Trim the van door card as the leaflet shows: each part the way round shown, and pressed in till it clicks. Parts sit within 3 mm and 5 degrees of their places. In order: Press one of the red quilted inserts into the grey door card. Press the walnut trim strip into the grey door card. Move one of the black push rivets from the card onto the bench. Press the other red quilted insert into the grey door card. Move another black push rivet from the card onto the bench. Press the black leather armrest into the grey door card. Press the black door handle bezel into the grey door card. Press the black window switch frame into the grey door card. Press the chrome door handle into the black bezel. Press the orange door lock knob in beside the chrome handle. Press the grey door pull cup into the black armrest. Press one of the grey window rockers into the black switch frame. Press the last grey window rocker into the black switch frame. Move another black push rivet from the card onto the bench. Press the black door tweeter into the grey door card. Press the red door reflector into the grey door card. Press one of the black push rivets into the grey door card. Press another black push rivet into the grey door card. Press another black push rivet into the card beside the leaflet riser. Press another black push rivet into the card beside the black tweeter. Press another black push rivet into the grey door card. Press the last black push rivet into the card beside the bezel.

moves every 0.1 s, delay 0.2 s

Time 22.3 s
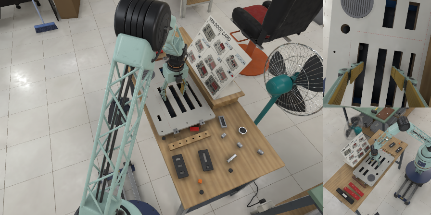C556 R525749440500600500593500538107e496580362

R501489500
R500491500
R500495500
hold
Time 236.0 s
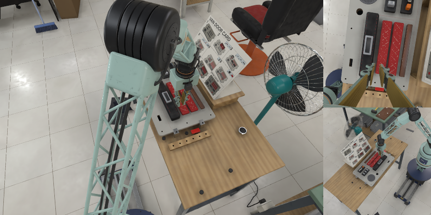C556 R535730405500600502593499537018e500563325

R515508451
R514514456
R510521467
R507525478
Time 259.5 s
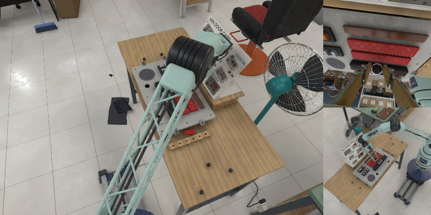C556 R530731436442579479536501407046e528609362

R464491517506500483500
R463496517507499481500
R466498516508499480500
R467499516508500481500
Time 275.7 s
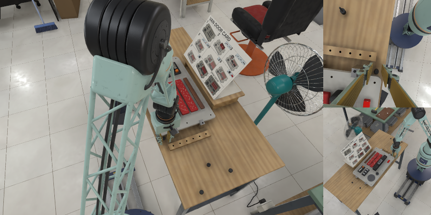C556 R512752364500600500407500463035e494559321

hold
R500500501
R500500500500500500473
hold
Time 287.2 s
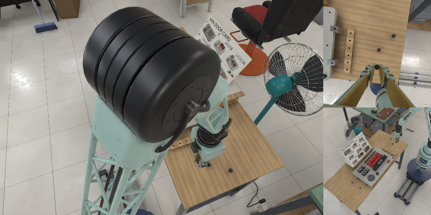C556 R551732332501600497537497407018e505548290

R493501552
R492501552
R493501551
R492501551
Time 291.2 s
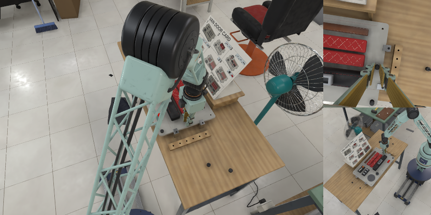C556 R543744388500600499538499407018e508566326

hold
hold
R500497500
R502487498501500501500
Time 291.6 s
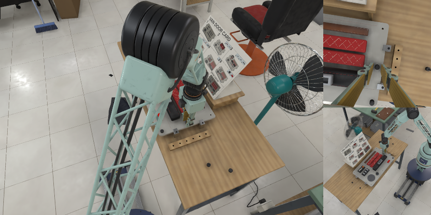C556 R543744388500600499538499407031e508566326

R506479492501499501508
R518479478501498500500
R528485465500497500500
R533493458500496501500
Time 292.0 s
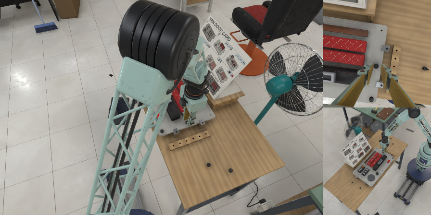C556 R545738386500600500539500408038e507562319

R534498456499495500500
R535500456498495499500
R534500456498495499500
R535500456499494499500
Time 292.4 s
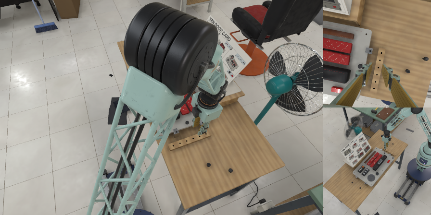C556 R561735365499600501546501411039e515559308

R535500456499494499500
R535500456498494499500
R535501456497494499500
R535501456498495498500
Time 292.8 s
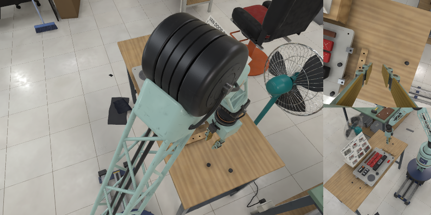C556 R575735349499600502553503415039e523557297

R534503458498496498500
R530507462498496499500
R524512470497497499500
R514515482
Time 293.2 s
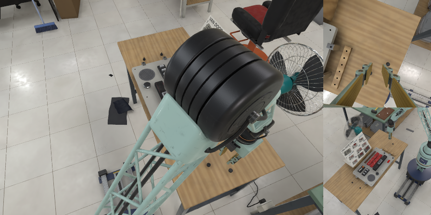C556 R590736330498600502559503419039e532558288

R505516493498500498500
R501511499
R500503500
hold
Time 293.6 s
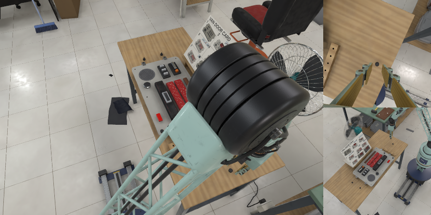C556 R595742323499600501560502420039e537561288

hold
R500510501
R500518502
R501521502
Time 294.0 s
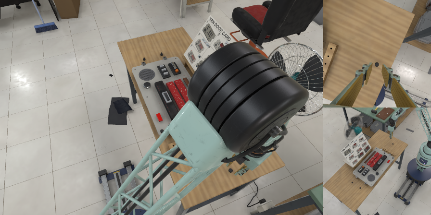C556 R595742323500600500560500420039e538562289

R500516500
R500511500
R499507499
R499504499
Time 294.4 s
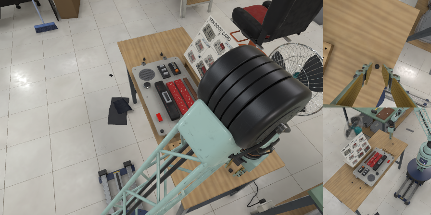C556 R595750324499600500560500420039e543566292

R500503500
hold
hold
R500499500500500500469
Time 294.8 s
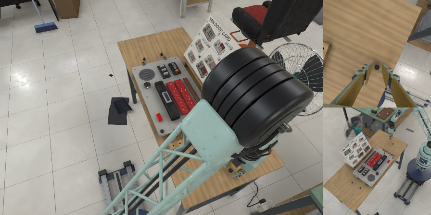C556 R595752324500600500560500420039e543566293

hold
R500500500
hold
hold
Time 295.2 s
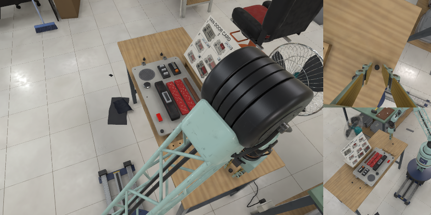C556 R595752324500600500560500420034e543566292

hold
hold
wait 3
R500488501
R500475503
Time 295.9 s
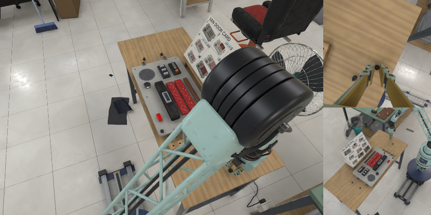C556 R595752324500600500560500420018e543566292

R497465513
R495466525
R492472537
R491480545
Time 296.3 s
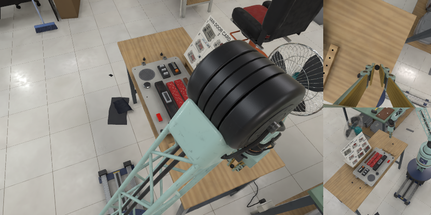C556 R594739329500600500560500420018e534560290

R491489550
R490493550
R490498551
R489499551
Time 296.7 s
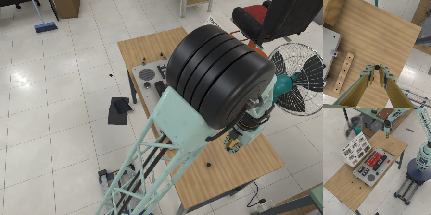C556 R590732350500600498560498420018e528561300

R490501552
R490501551
R490501551
R489501550
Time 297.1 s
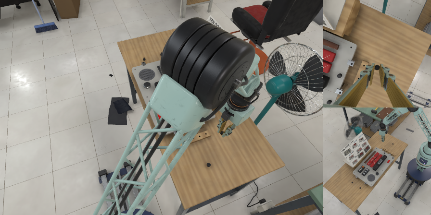C556 R585732372500600498560499420018e527566312

R490502551502500500500
R490503550
R491508542
R493512533
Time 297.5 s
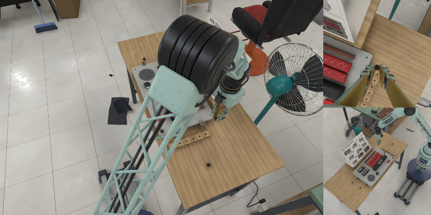C556 R581732393500600498560498420018e525572324

R496515519
R499515507
R500510500
R500504499
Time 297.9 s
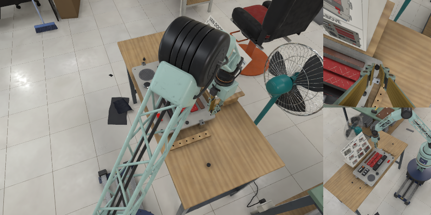C556 R578738403500600499560499420018e526577331

hold
hold
hold
R501501501
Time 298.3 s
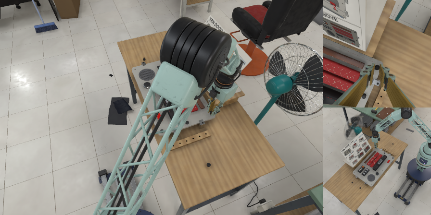C556 R578739402500600500560500420018e526577331

R501503501
R501504500
R500505500
R500505500
R500505500
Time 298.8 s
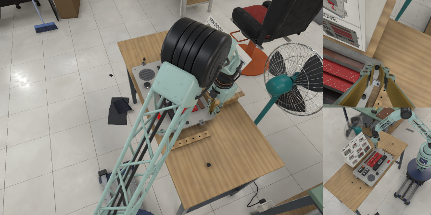C556 R579740403500600500560500420018e527578332

R500505500
R500506500
R500505500
R500505500
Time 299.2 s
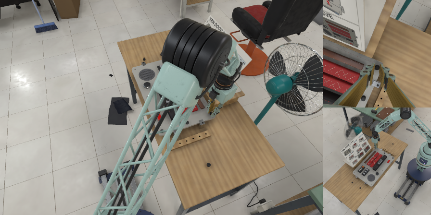C556 R579743403500600500560500420018e527579333

R500505500
R500505500
hold
hold
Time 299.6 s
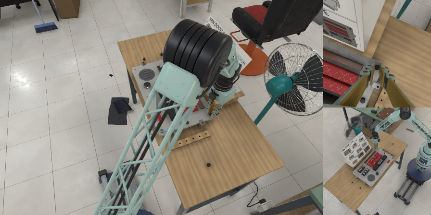C556 R579744403500600500560500420018e528580333

R500500500
hold
hold
hold
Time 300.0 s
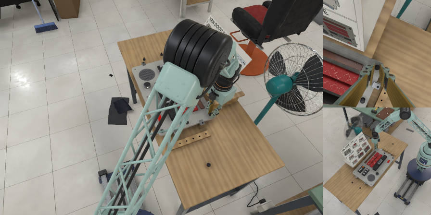C556 R578745403500600500560500420018e528580333

R500500500500500500515
R500500500500500500513
hold
hold
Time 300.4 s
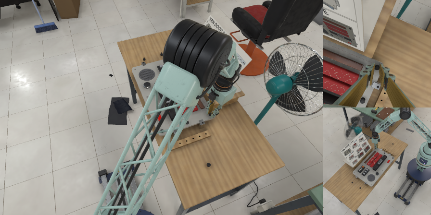C556 R579745403500600500560500420018e528580333

hold
R500492499
R500481496500501500469
R499477481501506498500
